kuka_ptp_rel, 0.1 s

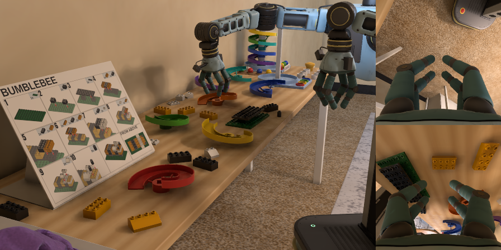R joints 96 15 -104 58 -77 94 -90, 549 -130 107, -18 -13 -98, 65 -76 -2, 41, tips 19 -29 131, 19 28 131, -19 29 131, -19 -28 131. L joints 102 103 -86 131 -81 104 -136, 308 391 190, -1 0 -100, -97 -26 1, 13, tips 18 15 131, 19 -14 131, -19 -14 131, -19 14 131. Torso joints 572. Base. Camera 774 1525 492, -7 -95 -30, -100 7 0

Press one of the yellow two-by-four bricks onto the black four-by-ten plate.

R: PTP_REL {A1 -0.69, A2 -0.35, A3 -0.21, A4 -0.86, A5 -0.24, A6 -0.55, A7 -0.46}
R: GRIP(41.3)
L: GRIP(13.1)
